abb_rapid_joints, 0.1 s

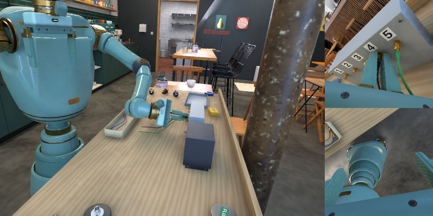R joints 125 53 -92 119 -109 124 -156, 386 -224 1161, 0 0 -100, 0 -100 0, 110. L joints 73 8 -101 67 39 -121 -85, 648 158 921, 77 61 -20, 17 -49 -85, 7. Torso joints 331. Base. Camera 947 -591 1255, -45 82 -35, 87 50 5
T_ROB_R: MoveAbsJ [125.2,53.0,-91.7,118.6,-108.6,124.1,-155.9], vmax, fine, tool0;
T_ROB_R: g_MoveTo 110.0;
T_ROB_L: MoveAbsJ [73.2,8.3,-101.0,67.1,39.0,-120.5,-85.1], vmax, fine, tool0;
T_ROB_L: g_MoveTo 7.5;
Set_torso [330.6];
Set_base [0.0,0.0,0.0];

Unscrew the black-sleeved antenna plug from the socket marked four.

T_ROB_R: MoveAbsJ [125.2,53.0,-91.7,118.5,-108.6,124.2,-155.9], vmax, fine, tool0;
T_ROB_L: MoveAbsJ [73.5,12.2,-98.3,73.1,38.1,-116.1,-75.7], vmax, fine, tool0;
T_ROB_L: g_MoveTo 4.7;
